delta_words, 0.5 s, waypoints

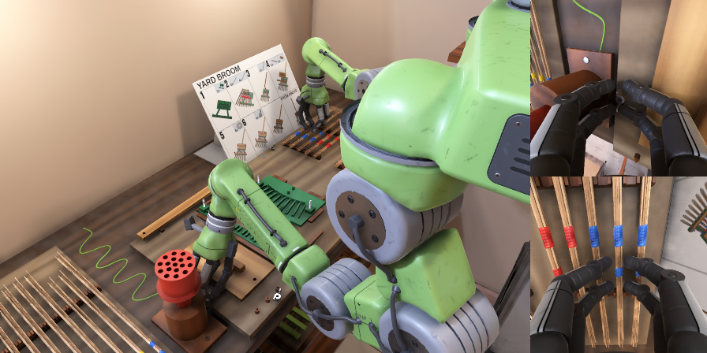R 149 689 1205, 0 100 0, -77 0 63, 13, tips 18 -15 147, 18 14 147, -18 14 147, -18 -14 147. L -142 710 545, -26 91 -34, 55 42 72, 9, tips 18 12 147, 18 -12 147, -18 -11 146, -18 9 145. Base. Camera 748, -1 60 80, 100 2 0

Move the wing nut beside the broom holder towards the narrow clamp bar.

R down 19 away 1 close 1i500499500m500499500r500501500 L down 2 near 1 tipaway 0 open 1t500501500i500499500m500495501r500508502 B500500500
